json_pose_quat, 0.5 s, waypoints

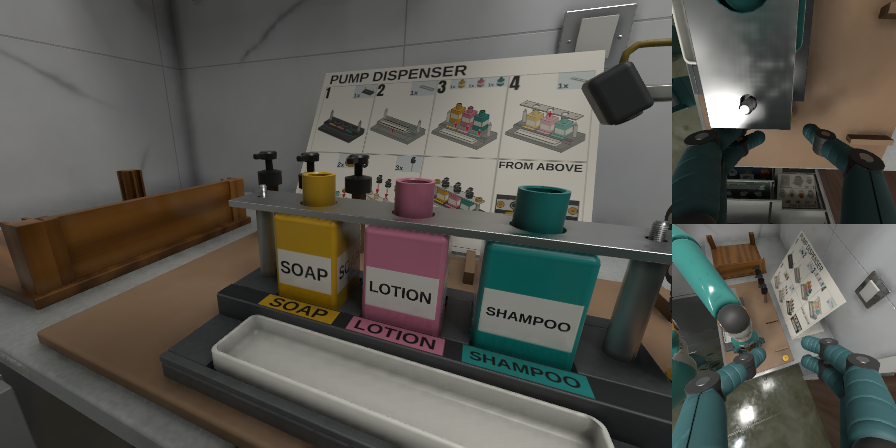R 359 -349 436, 50 47 -73, 78 -61 14, 38, tips 0 -28 145, 12 26 147, -12 26 147. L 353 -191 67, 0 -1 -100, 93 -37 0, 41, tips 0 29 145, 12 -29 146, -12 -28 146. Base. Head 4 17. Camera 201 6 167, 95 6 -30, 6 -100 0
{"right": {"position": [0.359, -0.349, 0.436], "rotation": [0.101, -0.825, -0.430, -0.353], "gripper": 0.038, "thumb": [0.000, -0.028, 0.145], "index": [0.012, 0.026, 0.147], "middle": [-0.012, 0.026, 0.147]}, "left": {"position": [0.353, -0.191, 0.067], "rotation": [0.002, 0.828, 0.561, -0.004], "gripper": 0.041, "thumb": [0.000, 0.029, 0.145], "index": [0.012, -0.029, 0.146], "middle": [-0.012, -0.028, 0.146]}, "base": [0.000, 0.000, 0.000], "head": [0.065, 0.305]}

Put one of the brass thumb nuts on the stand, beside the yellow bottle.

{"right": {"thumb": [0.000, -0.029, 0.146], "index": [0.012, 0.027, 0.147], "middle": [-0.012, 0.027, 0.147]}, "left": {"position": [0.352, -0.190, 0.033], "rotation": [0.003, 0.832, 0.554, -0.001], "gripper": 0.038, "thumb": [0.000, 0.029, 0.146], "index": [0.012, -0.027, 0.147], "middle": [-0.012, -0.027, 0.147]}}
